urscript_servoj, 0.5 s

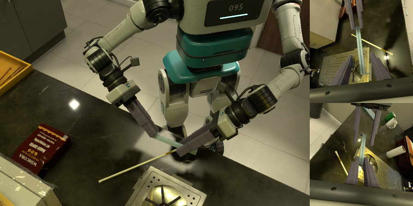R joints -22 43 45 131 -96 74 -63, 413 -352 137, 70 43 -57, 71 -46 53, 13. L joints 65 -11 -58 62 -103 65 -79, 480 -276 117, -4 -77 -64, -71 47 -53, 50. Torso joints 400. Camera 893 -484 839, -63 18 -76, 27 96 1
servoj([-0.3877, 0.7513, 0.7835, 2.2833, -1.6671, 1.2997, -1.0984]) # right
rq_move(229) # right
servoj([1.1323, -0.1972, -1.0036, 1.0735, -1.7973, 1.1285, -1.3840]) # left
rq_move(156) # left
set_torso([0.400])

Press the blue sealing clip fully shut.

servoj([-0.4224, 0.6962, 0.8457, 2.2956, -1.6741, 1.3035, -1.0770]) # right
rq_move(234) # right
servoj([1.1533, -0.0641, -0.9343, 1.2604, -1.7652, 1.2423, -1.3125]) # left
rq_move(96) # left
